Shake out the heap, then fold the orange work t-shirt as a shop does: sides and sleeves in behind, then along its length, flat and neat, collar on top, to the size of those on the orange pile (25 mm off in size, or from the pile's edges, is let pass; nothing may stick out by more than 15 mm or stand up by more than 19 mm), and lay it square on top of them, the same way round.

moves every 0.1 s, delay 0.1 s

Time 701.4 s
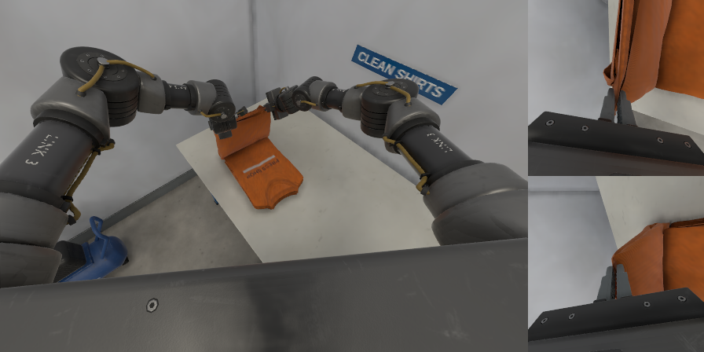C558 R504637426459564565534577446005e571568338 L456637398476571566524571434007e429550328 E495558

R508499488 L508499488
R508499487 L508500487
R508499487 L508500487
R508500487 L508500487
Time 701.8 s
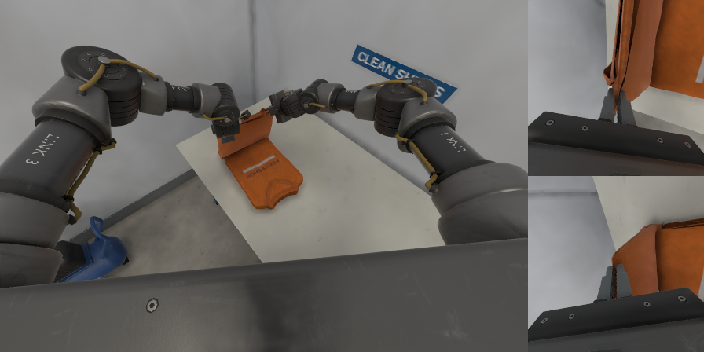C558 R507637421459564565535577446005e578567337 L459637393476571566524571434007e430550328 E495558

R508500488 L508499487
R508499488 L508499487
R508499488 L507500487
R508499488 L507500488
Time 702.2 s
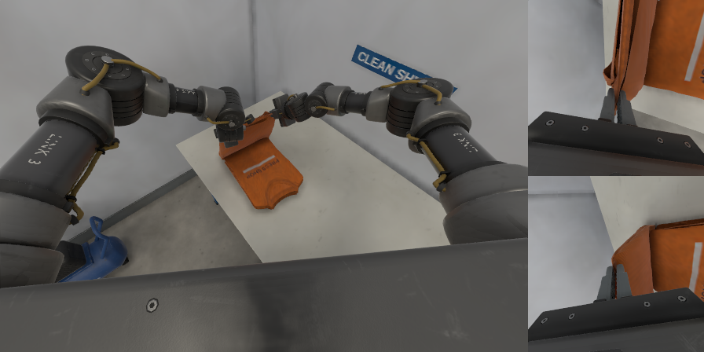C558 R510637416459564565534577446005e585567336 L463637388476571566524571434007e432550328 E495558

R507499487 L507499488
R508499487 L508498487e509497500
R508498487 L508499487e511495500
R508498488 L508499487e511496500
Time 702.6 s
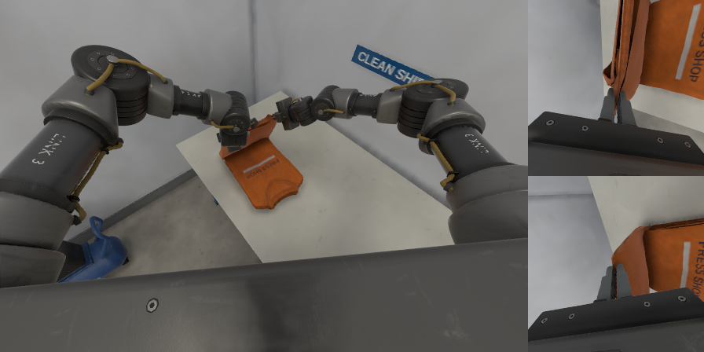C558 R513637411459564565535577446005e591566334 L466637383476571566524571434007e436549328 E495558

R508499488 L508499487
R508500488 L507499487
R507501488 L507500488
R507502489 L507502489
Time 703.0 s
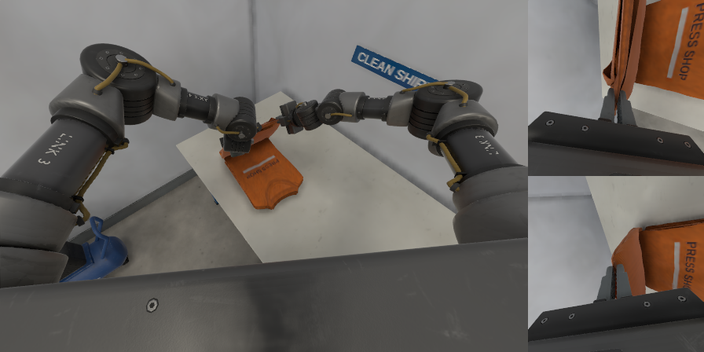C558 R516637406459564565534577446005e596566333 L469637378476571566524571434007e438549328 E495558

R507504489 L507505489499501500500
R507506489 L507506488
R507507489 L507507488e511501499
R507507489 L506507488e513501499
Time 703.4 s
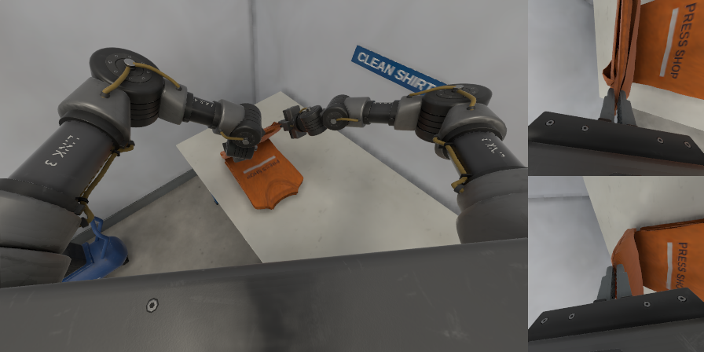C558 R519640402459564565535576446005e600568331 L472640373476571566524570433007e442552328 E495558

R507507488 L506507489500501500500
R508508488 L507508488499501500500
R507504489500500500500e508498497 L507504490499501500500
R507506488499500499500 L507505488e510501500
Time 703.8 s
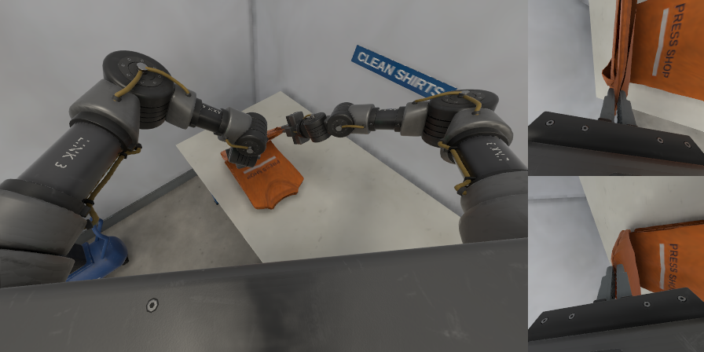C558 R522642397459564564535576446005e603568329 L474642369477572566523569432007e445552328 E495558

R507505488 L507505488499501500500e512498499
R507505488499500500500 L507505487e513498499
R507506488499500500500 L507506488499500500500e511499500
R507505490 L507505489499500500500e509500500
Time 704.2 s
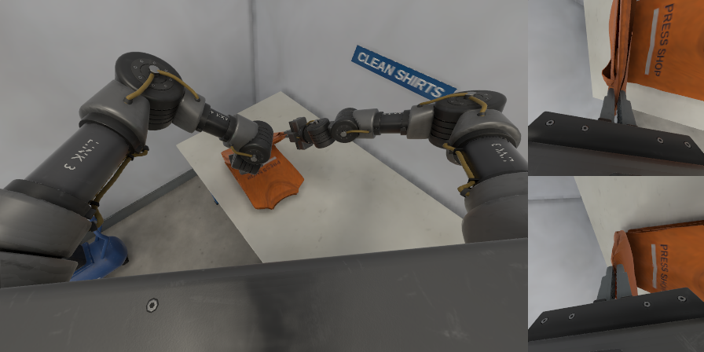C558 R525645393459566563535575444005e606569328 L477645364478573565523568431007e450553327 E495558

R506504492499501499500 L505505491499500500500e507501500
R504504493 L503504493499501500500
R502502495 L502502495
L501500497
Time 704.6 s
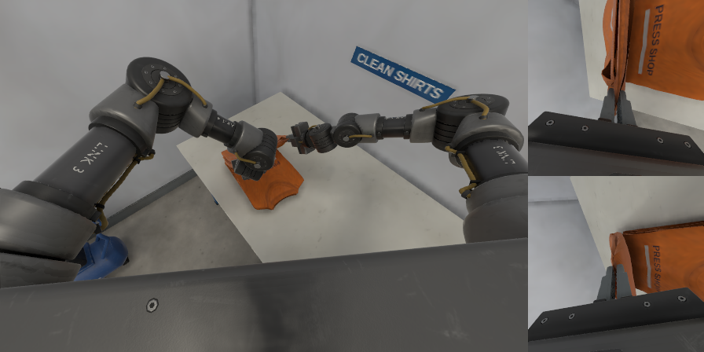C558 R527647390460567563536574443005e608570327 L479647362478574564522568430007e452554327 E495558

R501500499
hold
hold
hold
